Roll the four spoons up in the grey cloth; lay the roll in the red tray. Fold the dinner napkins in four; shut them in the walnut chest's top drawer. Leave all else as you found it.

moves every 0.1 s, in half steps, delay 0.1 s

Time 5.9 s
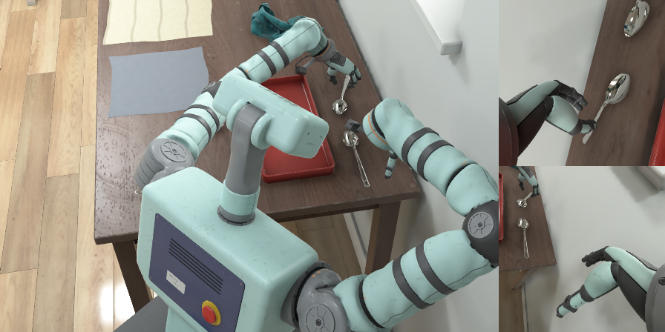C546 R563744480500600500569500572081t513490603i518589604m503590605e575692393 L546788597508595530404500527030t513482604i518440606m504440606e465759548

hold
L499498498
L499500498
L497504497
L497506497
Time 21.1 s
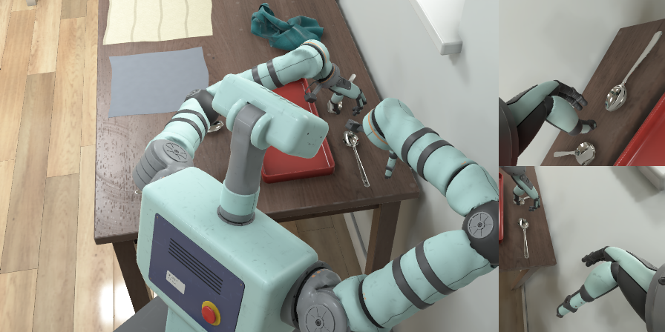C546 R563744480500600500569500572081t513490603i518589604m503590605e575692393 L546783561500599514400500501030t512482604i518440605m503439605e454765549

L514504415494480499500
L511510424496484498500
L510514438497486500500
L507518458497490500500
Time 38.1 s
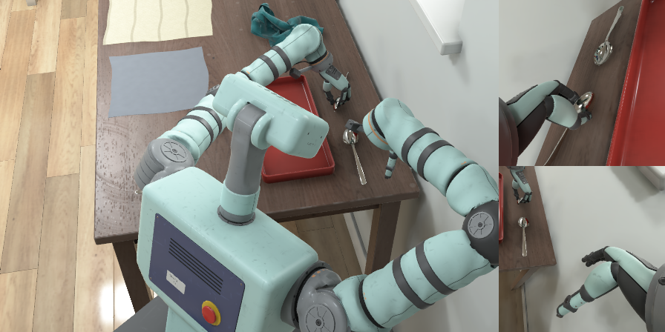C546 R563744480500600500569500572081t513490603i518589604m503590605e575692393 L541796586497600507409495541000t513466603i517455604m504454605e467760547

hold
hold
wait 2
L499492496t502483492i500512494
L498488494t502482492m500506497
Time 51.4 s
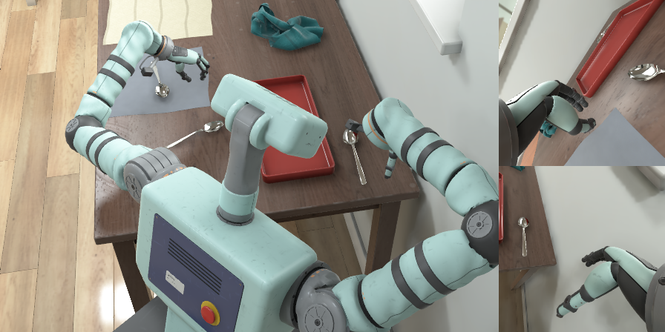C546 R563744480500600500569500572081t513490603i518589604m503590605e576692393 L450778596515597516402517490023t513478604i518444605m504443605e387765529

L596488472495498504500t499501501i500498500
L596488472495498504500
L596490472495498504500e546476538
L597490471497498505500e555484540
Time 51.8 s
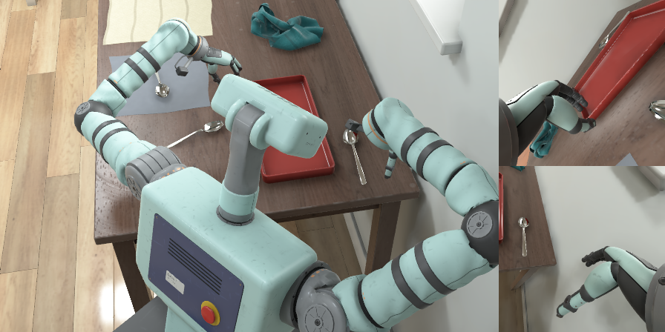C546 R563744480500600500569500572081t513490603i518589604m503590605e576692393 L471776590511599513402512488025t513480605i518442605m504442605e393758536

L595492468497498505500
L592496465497498503500
L591496460497498503500
L589498454
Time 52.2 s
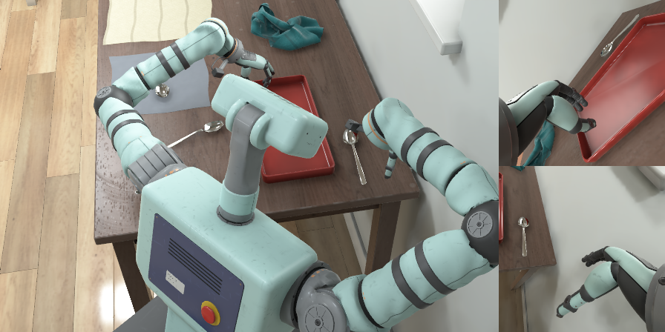C546 R563744480500600500569500572081t513490603i518589604m503590605e575692393 L492776583506599510401508486025t513480605i518442605m504442605e405755544

L589500452498500501500
L589502452497500503500
L589504452497500503500e585524519
L589504452498500501500
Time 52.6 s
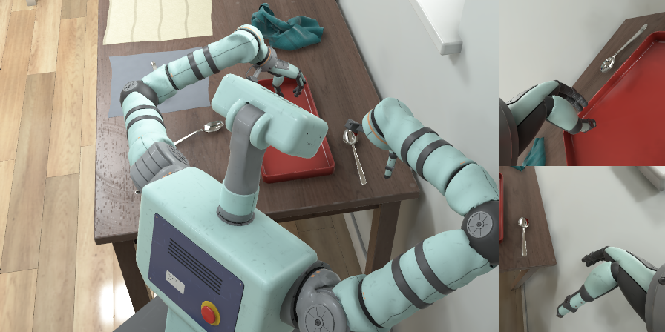C546 R563744480500600500569500572081t513490603i518589604m503590605e575692393 L511777573503600507401504485025t513480605i518442605m504442605e420757550

L588502453498500501500
L588502453497500503500
L585504452
L577508456498500501500
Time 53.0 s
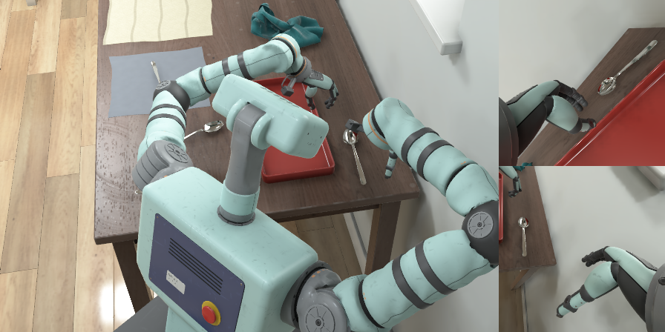C546 R563744480500600500569500572081t513490603i518589604m503590605e575692393 L531779563501600505401502485025t513480605i518442605m504442605e439760552

L568514461498500501500
L555524469
L538532477500500500500
L523534484
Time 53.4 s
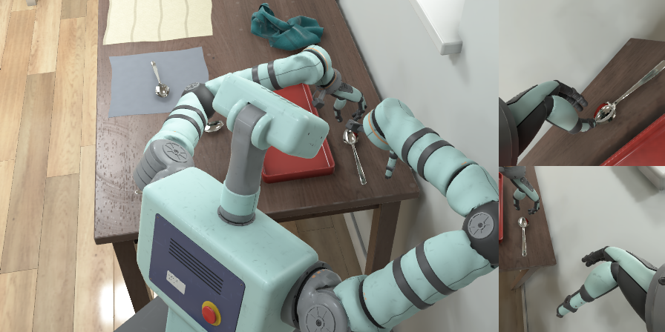C546 R563744480500600500569500572081t513490603i518589604m503590605e575692393 L547783555499600504401500484025t513480605i518442605m504442605e454762551

L511532488
L504524492
L502514496
L500504497
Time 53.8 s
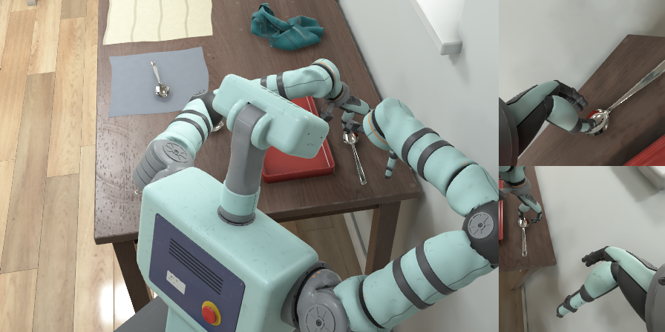C546 R563744480500600500569500572081t513490603i518589604m503590605e575692393 L550790552499600504401500485025t513480605i518442605m504442605e457766549

hold
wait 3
L497498500
hold
L497496500
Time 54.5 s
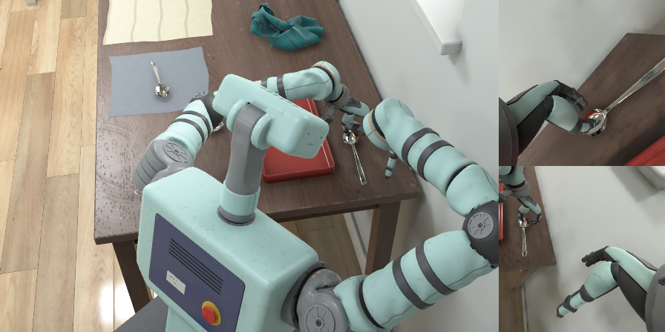C546 R563744480500600500569500572081t513490603i518589604m503590605e576692393 L551791552499600504401500485025t513480605i518442605m504442605e457767549

hold
hold
L499500498
L499504498499500498500
L499508498
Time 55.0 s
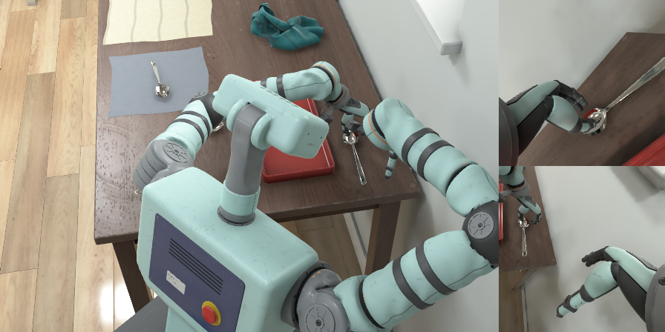C546 R563744480500600500569500572081t513490603i518589604m503590605e576692393 L550792553499600504401500485025t513480605i518442605m504442605e457767549

L497512500498500501500
L497514500498500501500
L499514498
L499508498499500498500
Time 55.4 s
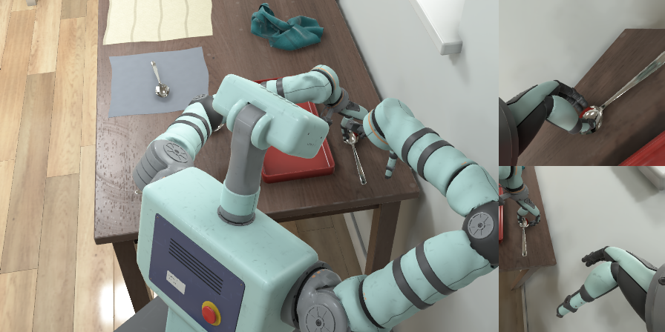C546 R563744480500600500569500572081t513490603i518589604m503590605e576692393 L550795553499600503401500485025t513480605i518442605m504442605e456769548

L499504498
hold
hold
hold
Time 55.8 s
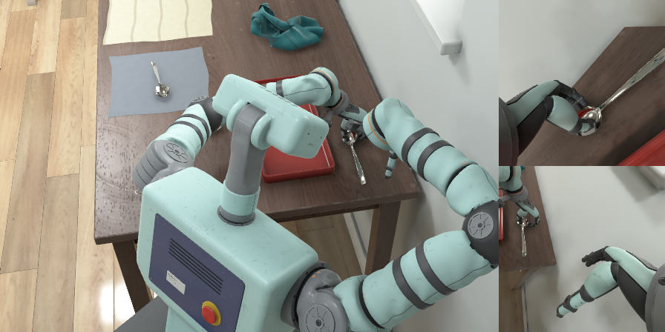C546 R563744480500600500569500572081t513490603i518589604m503590605e576692393 L550797553500600502401500485025t512480605i518442605m504442605e456770548

L497498500t500494499i500504500m500504500
L496498498
L493496498t500494500i500505500m500504500
L493496498i500505500m500504500
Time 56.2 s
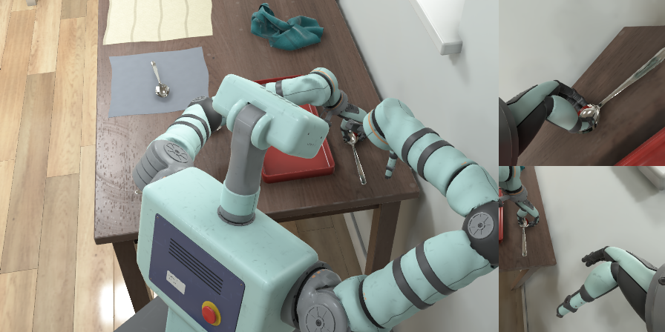C546 R563744480500600500569500572081t513490603i518589604m503590605e576692393 L550797553500600502401500485018t512475604i518445605m504445605e456770548

L493496498t500497500i500505500m500504500
L493496498t500496500i500505500m500504500
L493494498t500496500i500505500m500505500
L493494498t500496500i500505500m500505500
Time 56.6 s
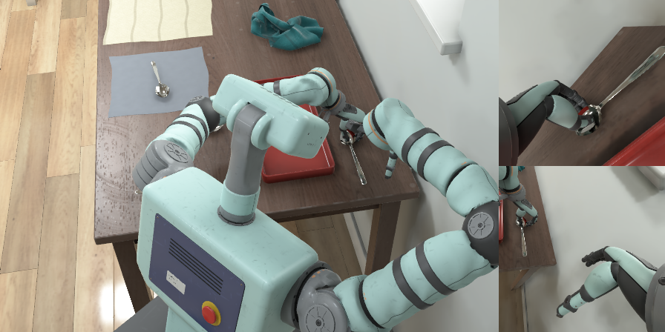C546 R563744480500600500569500572081t513490603i518589604m503590605e576692393 L549797553500600502401500485010t513472604i518450605m504449605e454770548

L495494497t500495500i500506500m500505500
L495494497t500495500i500501500m500501500
L496494498t500494500m500499500
L496494498t500496498i499505498m500502499
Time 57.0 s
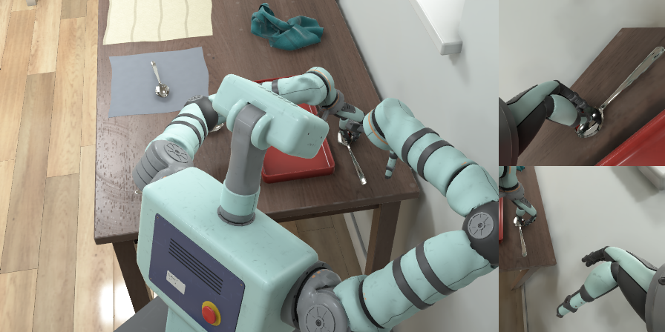C546 R563744480500600500569500572081t513490603i518589604m503590605e576692393 L548796552500600502401500485003t513468605i518453606m504453606e453769548

Lt501489495i499511496m500505498
Lt502482492i499516494m500508497
Lt503480491i499515494m500507497
hold
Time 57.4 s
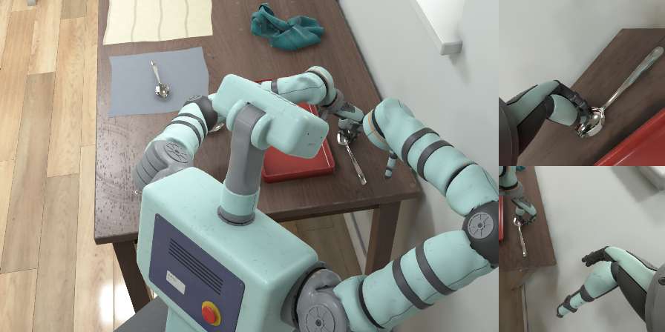C546 R563744480500600500569500572081t513490603i518589604m503590605e576692393 L547795552500600502401500485000t513465604i520457605m503455605e453769549

hold
hold
hold
L499498498
L499494498i493513493
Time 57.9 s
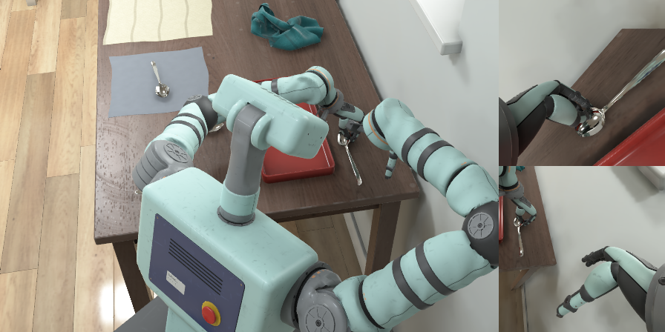C546 R563744480500600500569500572081t513490603i518589604m503590605e576692393 L547795552500600502401500485000t513465604i523458605m503455605e453769549

L499490498
L497486500
L496480498t505480491i496512494
L497478497e507498499
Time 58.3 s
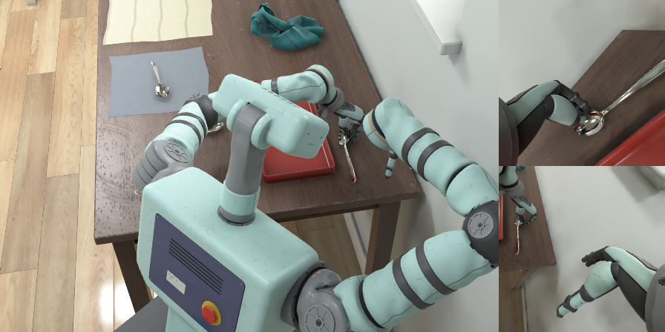C546 R563744480500600500569500572081t513490603i518589604m503590605e576692393 L547794552500600502401500485000t511465604i519458605m503454605e453768549

L497476497
L497476500t506481491m501507496
L497476500
L499478498i495513494m501508496
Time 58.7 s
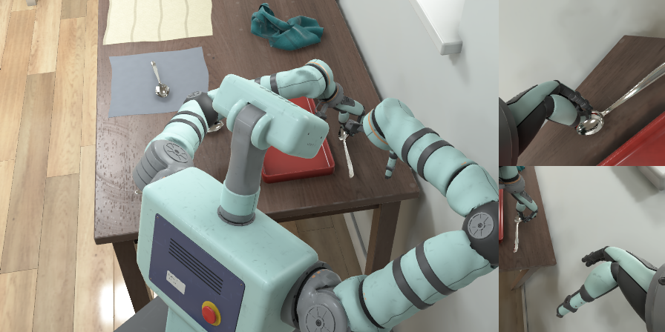C546 R563744480500600500569500572081t513490603i518589604m503590605e576692393 L547790552500600502401500485000t512465604i522459604m503454605e453767549

L497480497
L497484497
L499488498t507481491i499513494m500507497
L499490498
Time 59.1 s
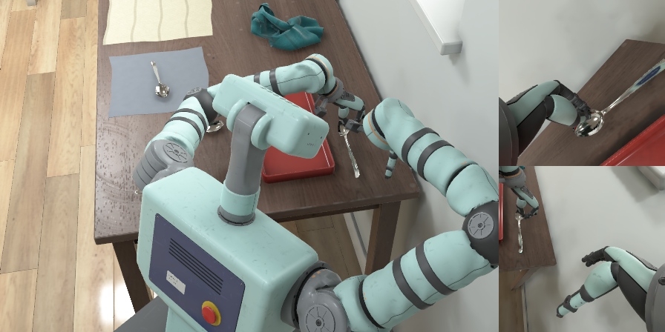C546 R563744480500600500569500572081t513490603i518589604m503590605e576692393 L547786552500600502401500485000t511465604i516457605m504455605e454765550

hold
Li503512495m500504498
hold
Li501514494
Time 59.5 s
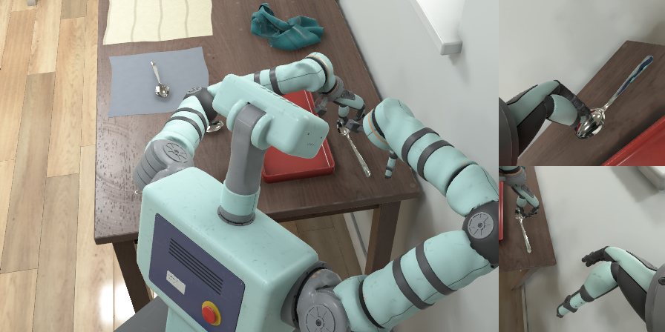C546 R563744480500600500569500572081t513490603i518589604m503590605e576692393 L547785552500600502401500485000t512465604i516456606m504456604e454764550

L499496498t504481491i496515492m500505497
L497492500500496500500
L494484499500492500500
L493474498500488500500
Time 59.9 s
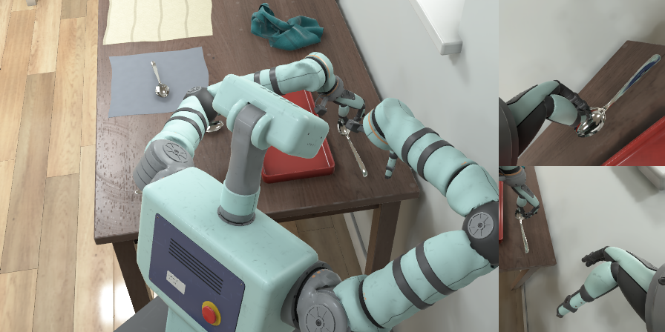C546 R563744480500600500569500572081t513490603i518589604m503590605e576692393 L547785552500600502401500483000t514465604i518456605m504456604e454764550

L492468499500484500500
L490464500500480500500
L492464499500480500500
L493472498500486500500
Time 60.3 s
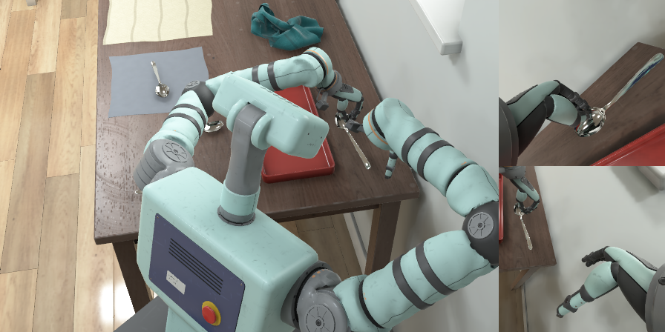C546 R563744480500600500569500572081t513490603i518589604m503590605e575692393 L545779553500600502404500472000t514465604i519457605m504456604e453759551

L494482499500492500500
L496490498500496500500
hold
hold
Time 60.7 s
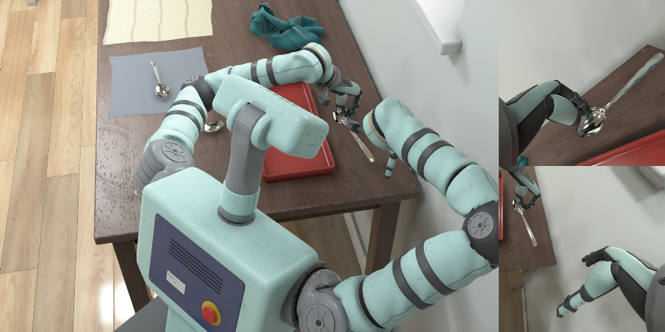C546 R563744480500600500569500572081t513490603i518589604m503590605e576692393 L544775553499600502406500465000t514465604i519457605m504456604e453756552

hold
Lt503481492 B495502501
B487506502
B477511503
B468515505
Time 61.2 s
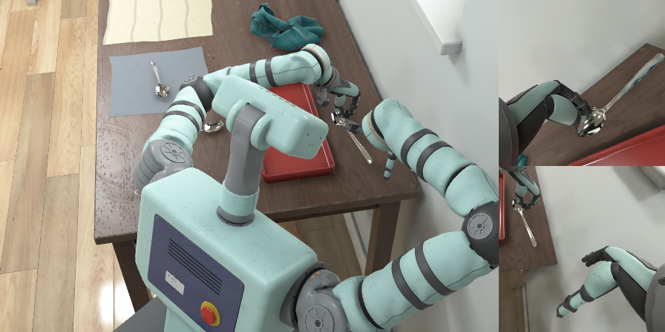C546 R562744479499600500569501572081t513490603i518589604m503590605e573693392 L542776552499600502407499464000t513465604i519457605m504455604e450756551

L490492498 B460518506
B453521507
B448524508
B444526509
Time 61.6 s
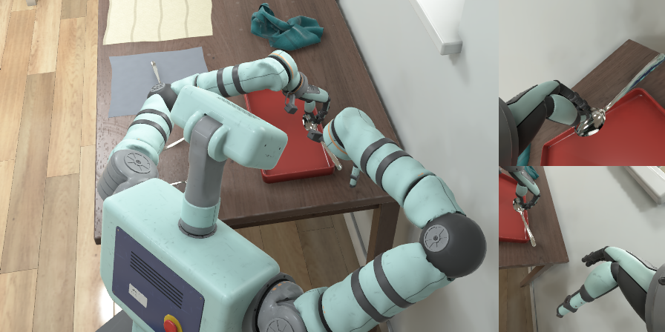C546 R542744474500600500568500574081t513490603i518589604m503590605e556692387 L521775546499600502407500463000t513465604i519457605m504455604e430756544

B441527509
B439527509
B440527510
B442527509
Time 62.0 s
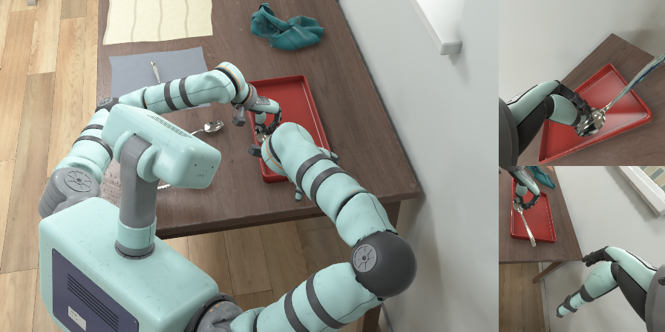C546 R514744465500600500566500575081t513490603i518589604m503590605e530692379 L491775537499600502408500460000t513465604i519457605m504455604e401756532

B445525508
B450523508
B457520507
B464516506
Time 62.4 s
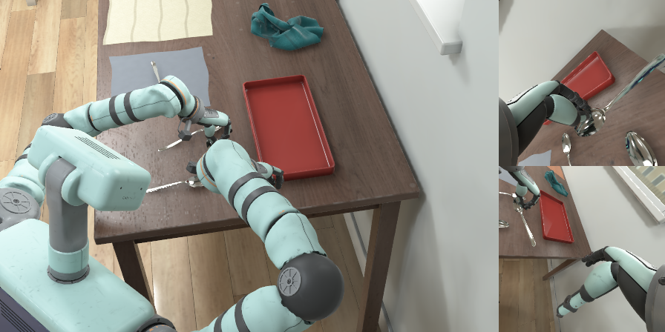C546 R487743457500600500564500577081t513490603i518589604m503590605e506693371 L463775528499600502409500458000t513465604i519457605m504455604e373756520

B472513504
B481509503
B490504501
B497503499
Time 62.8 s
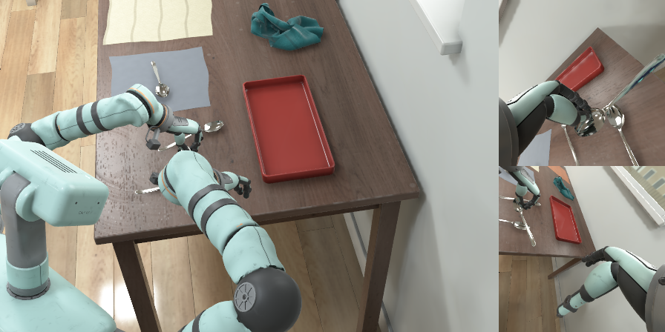C546 R473743452500600500563500578081t513490603i518589604m503590605e494693367 L448775523499600502410500456000t513465604i519457605m504455604e358757514

B498509496
B495519492
B492529487
B490537483
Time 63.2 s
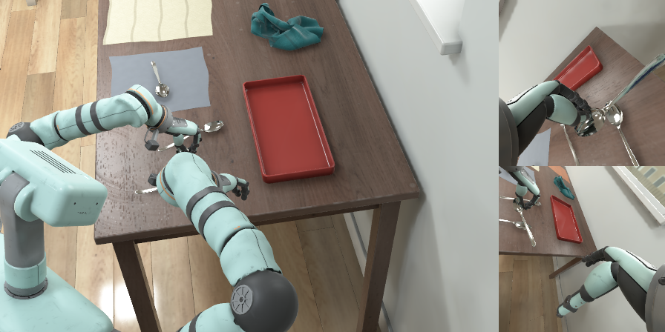C546 R472744452499600500564501577081t513490603i518589604m503590605e489693367 L447776523498600502409499458000t513465604i519457605m504455604e355756516

B487545480
B486551478
B485556475
B484560473
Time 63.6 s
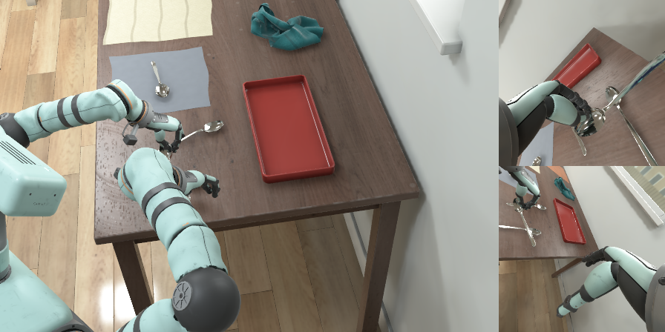C546 R456744454500600500568500573081t513490603i518589604m503590605e470692368 L436775527499600502407500463000t513465604i519457605m504455604e345756525

B483563472
B482565471
B482565471
B483563472
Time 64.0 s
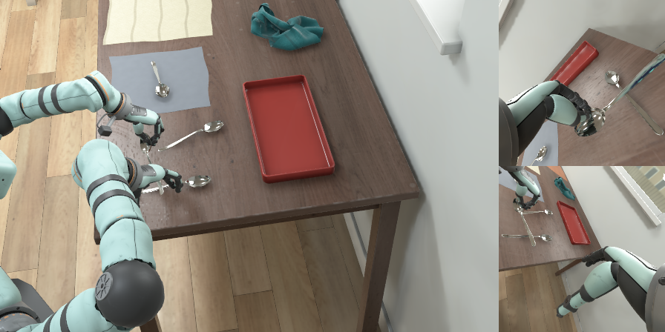C546 R436744459500600500574500567081t513490603i518589604m503590605e443692372 L422775533499600502404500471000t513465604i519457605m504455604e332756539

B484559474
B485555476
B487549478
B489542481
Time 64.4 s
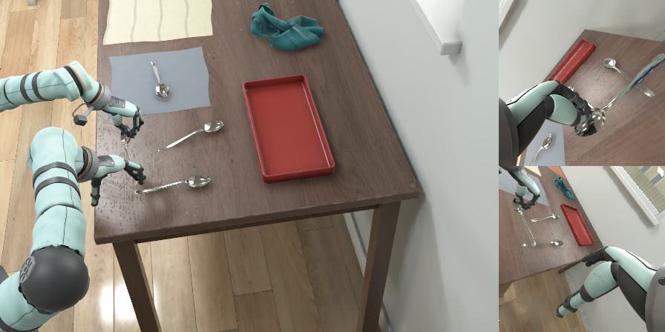C546 R417744466500600500579500561081t513490603i518589604m503590605e417693378 L409775541500600502402500479000t513465604i519457605m504455604e320756554

B490535484
Lt503481491i498516492m500504498 B492527488
B495517492
B498508497
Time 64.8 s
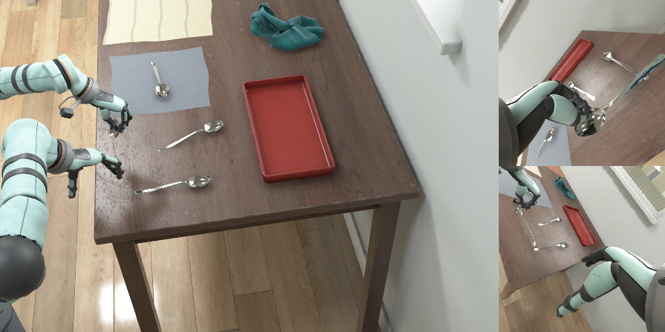C546 R406744471500600500582500557081t513490603i518589604m503590605e402693383 L402775546500600502401500484000t513465604i518457605m504455604e314756563

Li500515493 B501504498
B504508496
B506515493
B509522490
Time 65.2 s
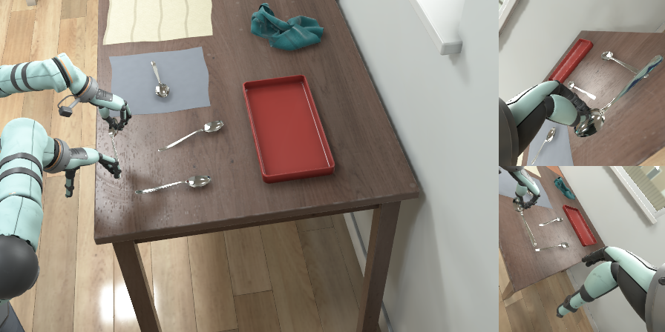C546 R406744471500600500583500556081t513490603i518589604m503590605e399693385 L403775547500600502401500485000t512465604i516456605m503455604e313756566

B512530487
B515536484
B517541481
B519546478
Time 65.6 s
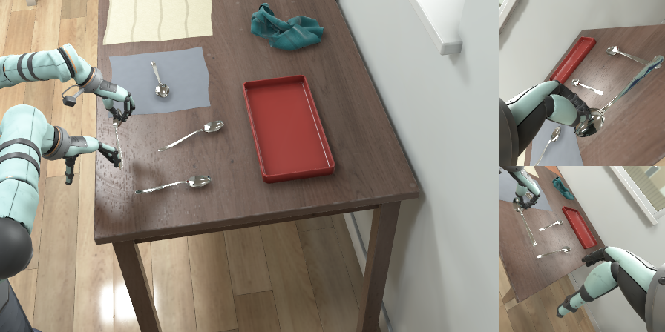C546 R404744481500600500585500553081t513490603i518589604m503590605e395692394 L404775556500600502401500489000t512465604i516456605m503455604e316756578

B521551476
B523556475
B525559473
B526561472
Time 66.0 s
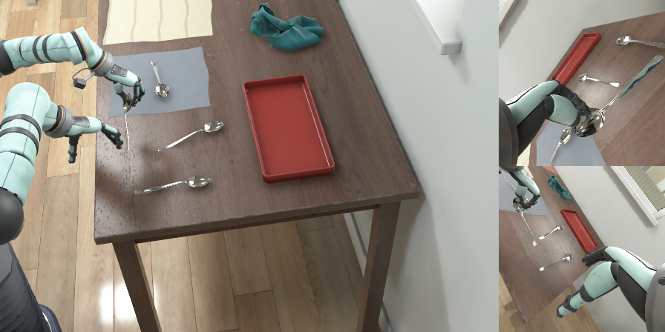C546 R403744496500600500589500546081t513490603i518589604m503590605e387693411 L408775571500600502400500496000t512465604i516456605m503455604e322756600

B527563471
Lt503482491 B528565470
B528565470
B527564471
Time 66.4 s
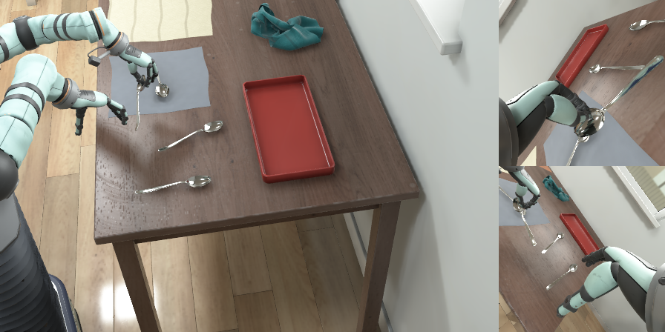C546 R404744516500600500592500538081t513490603i518589604m503590605e380693432 L415775591500600502400500505000t512465604i516456605m503455604e332756627

B526563471
B526561472
B525558474
B523554475
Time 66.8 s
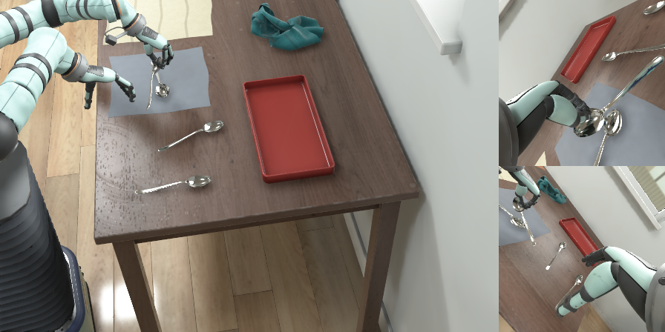C546 R405744536500600500596500530081t513490603i518589604m503590605e374692454 L424775610500600502401500514000t512465603i516456605m503455604e344756653

B521550477
B519546479
B517541481
B514535484
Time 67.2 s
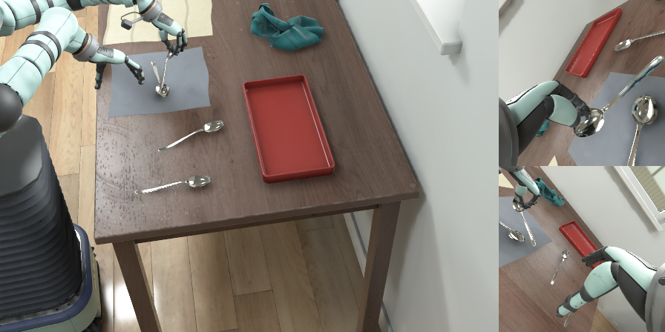C546 R408744552500600500597500523081t513490603i518589604m503590605e371692473 L432775624500600502402500521000t512465603i516456605m503455604e356756673

B511528487
B509522490
B506515493
B503508496
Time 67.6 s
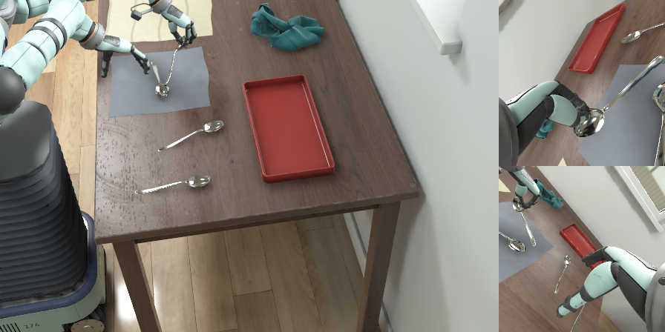C546 R411744561500600500598500518081t513490603i518589604m503590605e370693483 L437775632501600502403500525000t512465603i516456605m503455604e363756684

hold
Lt503483492i500516492
hold
hold
